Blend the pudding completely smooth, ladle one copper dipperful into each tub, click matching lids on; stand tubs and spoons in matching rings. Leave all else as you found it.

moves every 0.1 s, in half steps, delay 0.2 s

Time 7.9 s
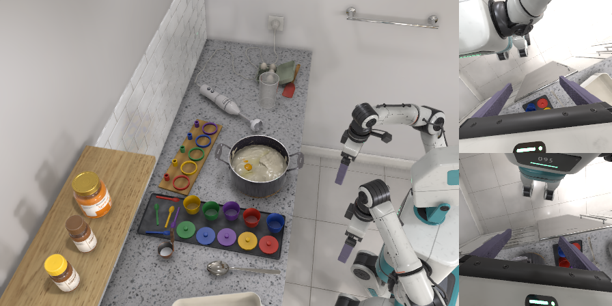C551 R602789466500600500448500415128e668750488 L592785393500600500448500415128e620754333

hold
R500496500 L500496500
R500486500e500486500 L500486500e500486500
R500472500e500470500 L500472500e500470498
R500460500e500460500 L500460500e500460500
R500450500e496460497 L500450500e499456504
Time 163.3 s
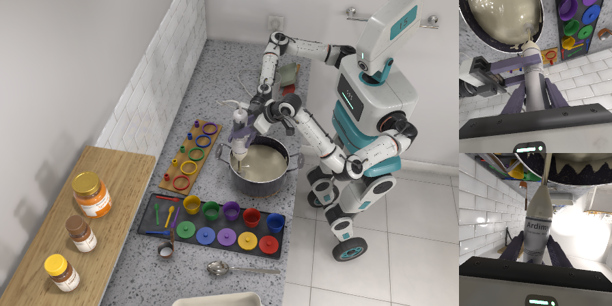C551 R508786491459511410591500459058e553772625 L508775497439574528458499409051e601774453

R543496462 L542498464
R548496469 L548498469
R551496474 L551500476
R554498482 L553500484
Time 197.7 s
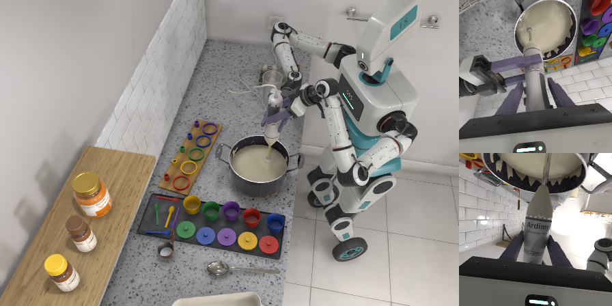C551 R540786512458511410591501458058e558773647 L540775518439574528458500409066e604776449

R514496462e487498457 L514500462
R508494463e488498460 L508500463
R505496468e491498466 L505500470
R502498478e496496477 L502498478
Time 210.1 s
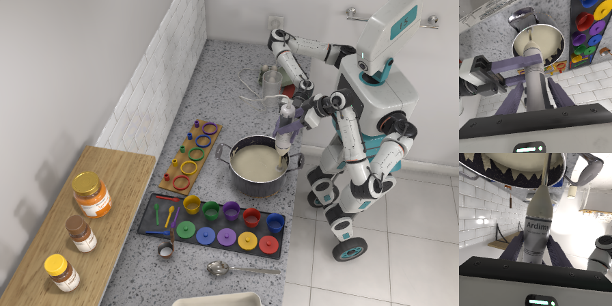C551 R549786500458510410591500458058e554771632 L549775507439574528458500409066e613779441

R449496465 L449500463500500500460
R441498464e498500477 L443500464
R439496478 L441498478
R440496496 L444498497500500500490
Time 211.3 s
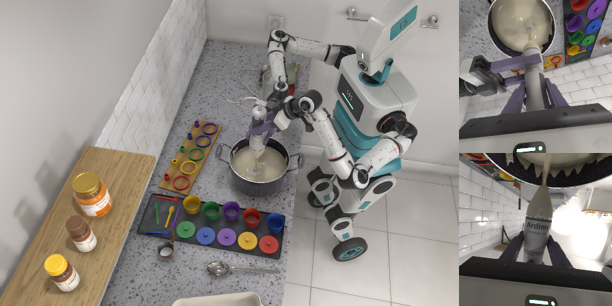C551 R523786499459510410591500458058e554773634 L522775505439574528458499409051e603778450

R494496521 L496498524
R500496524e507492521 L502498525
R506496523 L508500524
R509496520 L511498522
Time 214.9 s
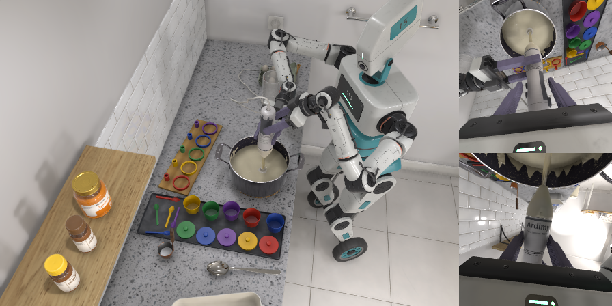C551 R531786498458510410591500458058e554772634 L539767501439574527459499409075e609774444

R502456502 L586502467e564502456
R501440506 L588516468e579512450
R498428522 L588522468e587512453
R498420540 L584522469500502498500
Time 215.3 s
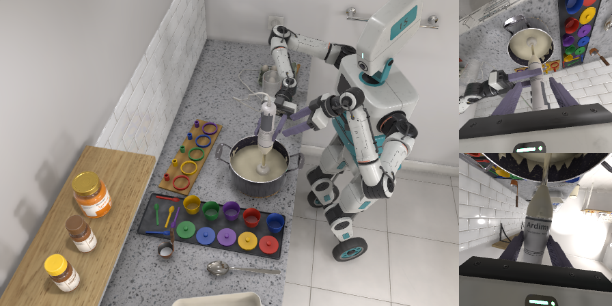C551 R531778499458511410591500458058e556765634 L556766494438574527459499409075e624773434

R495418554 L564518478
R493422558 L541512486
R495438546 L519506493500500498500
R497458530
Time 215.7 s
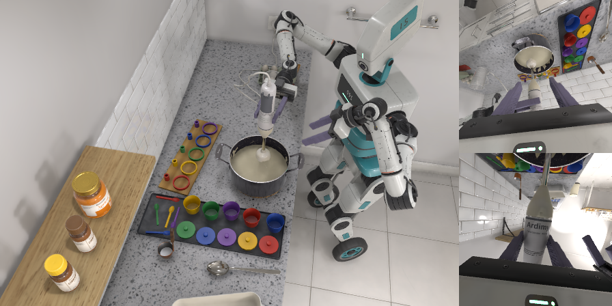C551 R530762509458511410591500458058e564752645 L570770489439574528458500409075e638776428

R498478512
hold
R500496500
hold
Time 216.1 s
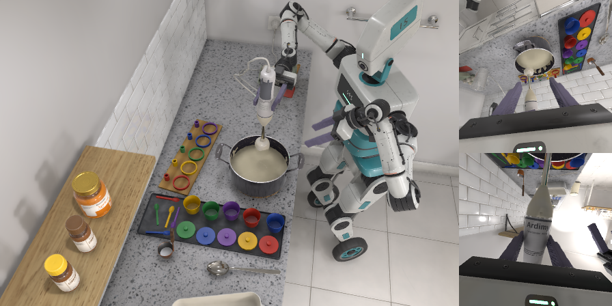C551 R530757513458510410591500458058e568748648 L571770488439574528458500409075e639776428

hold
R499500506500502498500
R496502513501506492500e513482506
R492504527502512486500e525470510
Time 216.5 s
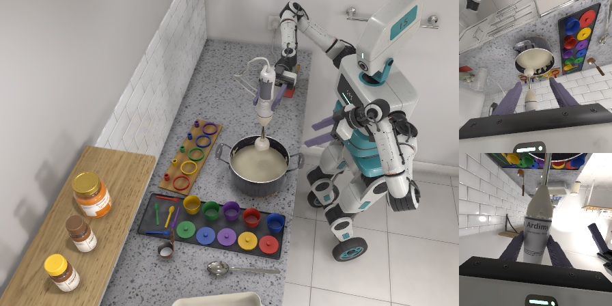C551 R530757513458511410591499457058e568748649 L571770488439574528458500409075e639776428

R488508537503516480500
R485512544504520474500
R482512548505522472500
R484512548505522472500
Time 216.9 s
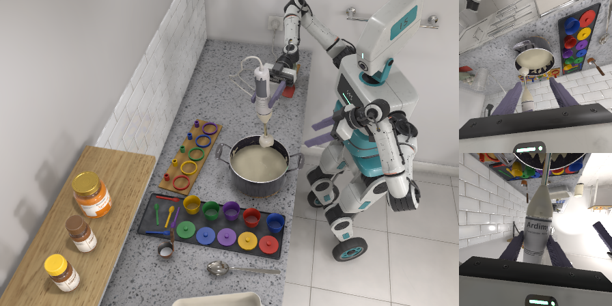C551 R527759521450520416584487447058e574741651 L571770488439574528458500409075e639776428

R484512550505524472500
R484512550505524472500
R484514550505522472500
R481522552505522472500e517490509
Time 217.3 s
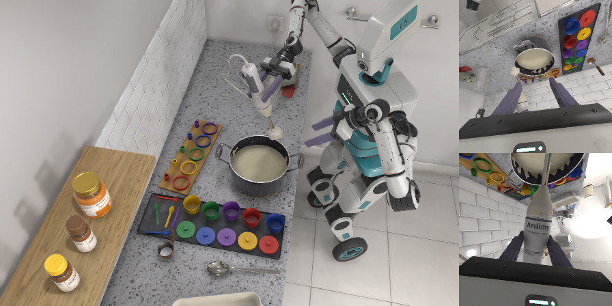C551 R523763532442535426568471433058e581735654 L571770488439574528458500409075e639776428

R479530555505522472500e513496510
R476542559505524472500e504504511 L502500500
R472552560506524473500e498510510
R472560562506524473500
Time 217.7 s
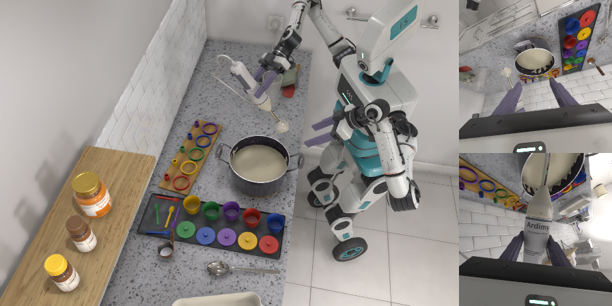C551 R519771544440551438548461421058e583735656 L571770488439574528458500409075e639776428

R472560562506524475500e484528514
R471558564506524475500
R473560565506524473500
R476560563506524473500
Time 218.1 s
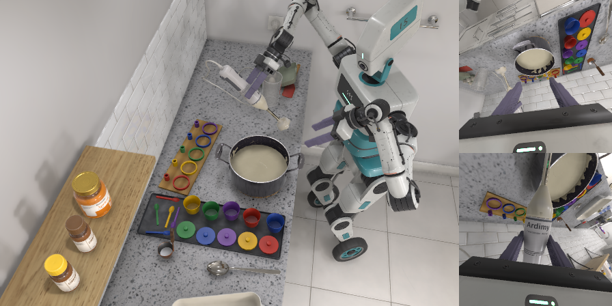C551 R512785557443567452523457413058e580740659 L571770488439574528458500409075e639776428

R476558561506524473500
R476558563506524473500
R476558563506522473500
R476556563506522475500
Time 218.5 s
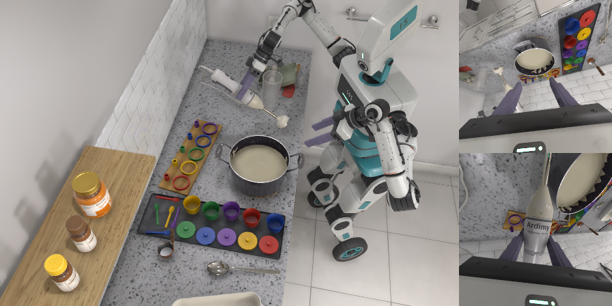C551 R506799571452581465497459409058e577744659 L571770488439574528458500409075e639776428

R476556561506524475500e479526494
R478558561506524473500
R478556561506524473500
R476554561508524475500
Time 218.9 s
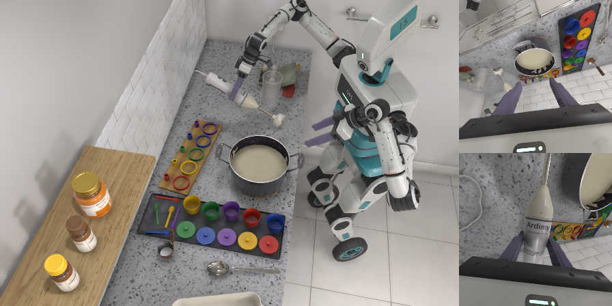C551 R501813585466591476473466410058e573750659 L571770488439574528458500409075e639776428

R476554561508524475500e470534483
R478556561506524473500e467536478
R478556561506524473500
R478554559508524475500
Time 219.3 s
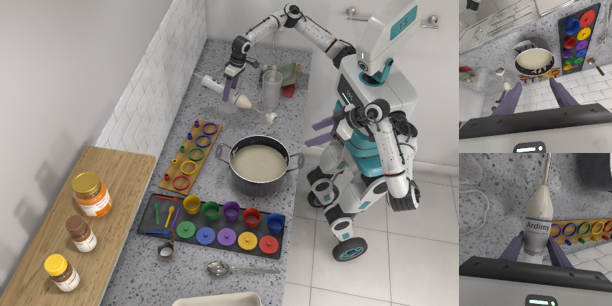C551 R496826598483597485451479415058e566757655 L571770488439574528458500409075e639776428

R478552559508524475500
R479550551506520477500
R483548542505518481500
R489542529506512489500
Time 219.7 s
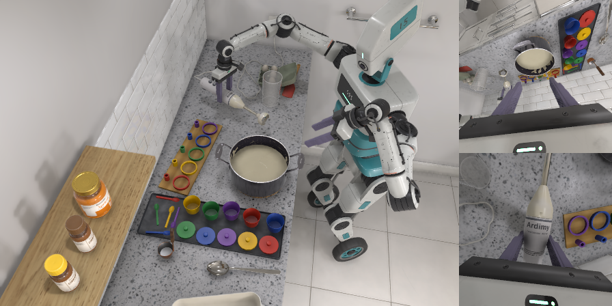C551 R491839611502600491435494424058e559765646 L571770488439574528458500409075e639776428

R493536515503506496500
R497532506
R499528504
R500518502
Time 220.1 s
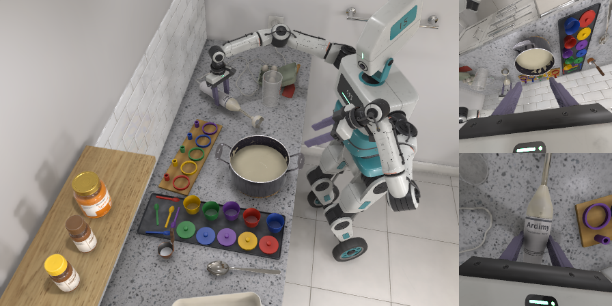C551 R490849615507599492430499428058e556772642 L571770488439574528458500409075e639776428

R500512500502500500527e495500491
hold
hold
R502498500500502500500
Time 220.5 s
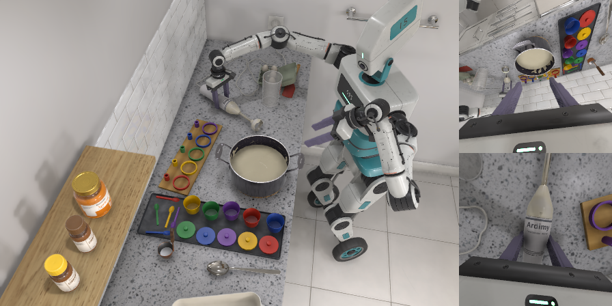C551 R490852615507599493431500428064e556773641 L571770488439574528458500409075e639776428

hold
hold
hold
hold
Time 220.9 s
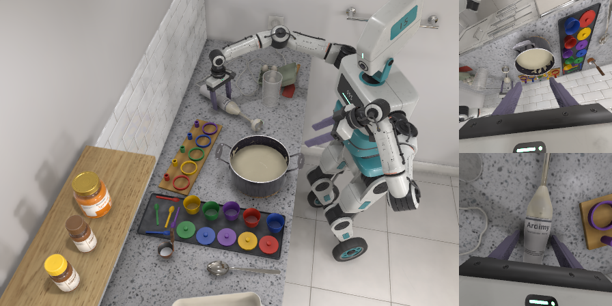C551 R490852615507599493430500429085e556773641 L571770488439574528458500409075e639776428

R500500502
R500498502 L500500498500500500505
R500488502 L496500487
R498474502 L492502472502498502500
R498450502 L484504447503496505500
R502428502500496500500 L478506421505494507500
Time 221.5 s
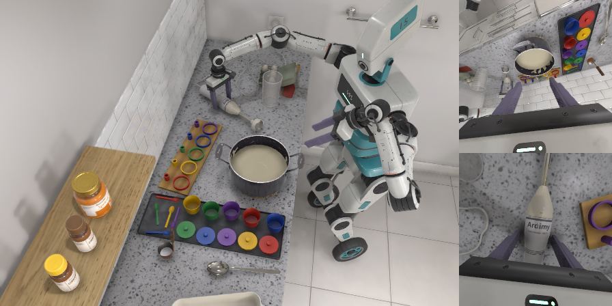C551 R490850615507599493430500429085e556772641 L571770486439574528458500409077e641777427

R514416500501492504500 L475508403505492507500
R529416497501486506500e529444535 L472506396505492507500
R548422490501480508500 L471506394505492509500
R563428486502474511500 L471508394505492509500
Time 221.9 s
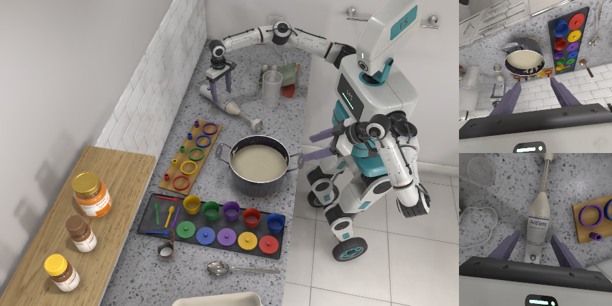C551 R491835615505600493433498426085e560763646 L566771469434570528463502407080e652782425

R571430485502470512500 L471508394503492509500
R574432484502470512500 L471508394503492509500e520502499
R574436480502472511500 L471508392505490509500e512500500
R577438476503472509500 L471508392505490509500e498502500
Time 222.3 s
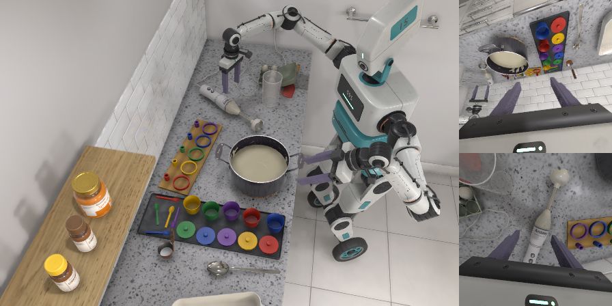C551 R505819612497600495450494414085e571753659 L559773446429565527467503406080e658785424

R578440470503474505500 L469508394505492509500e484504499
R578444466504478501500 L468508396505492507500
R581448463504480499500 L473510392503488507500
R582450459505480497500e519470493 L477512391501484508500
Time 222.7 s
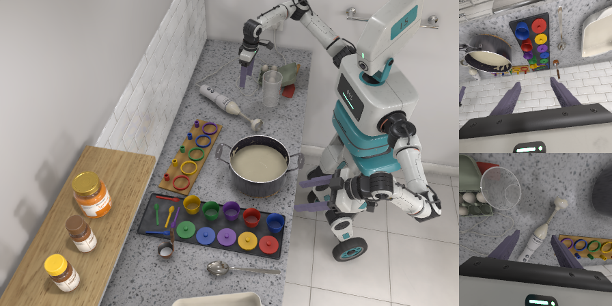C551 R522805607491600496468494405085e578748664 L553775422424559526472505404080e655785424

R582450459505480497500e518466487 L483514390497478508500
R582450459504480499500e515466484 L490518387493470507500
R575454462502482498500e513470484 L497518384491466507500
R566460468503484496500e511472484 L501520383489464506500
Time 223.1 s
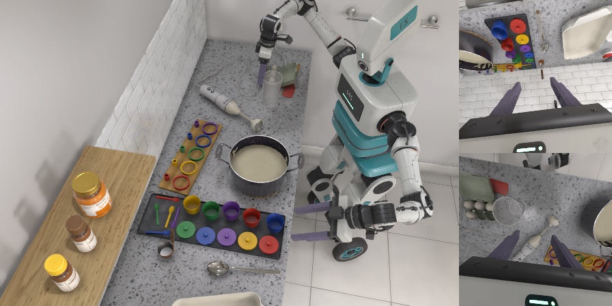C551 R539794598492600499483497402085e582741662 L549778398418555515484504401080e652786425

R546472477503488496500 L501522383489464506500
R529484486502494498500 L501522385489464506500
R513494492 L501522385491464507500
L501522385491464507500
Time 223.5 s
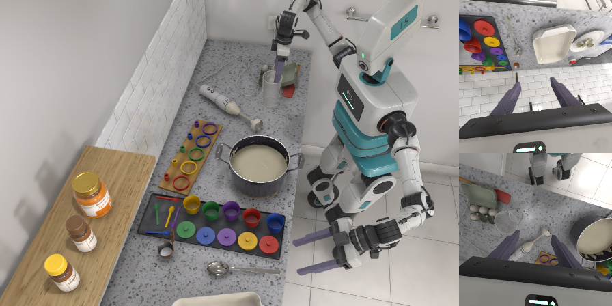C551 R552787592492600500493500400085e584737660 L549783372415552490510497401080e652787425

R498500500 L502520391491466507500
L501516405491470505500
L501510431493478503500
R500500500500498500500 L499504459495486503500
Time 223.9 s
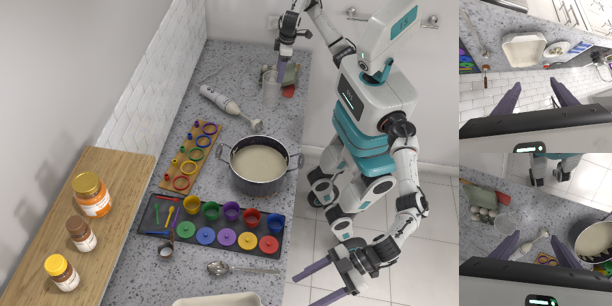C551 R553786591492600500493500400085e584736659 L550788348418547466535491407080e646787426

L499500482
hold
L498498500
hold
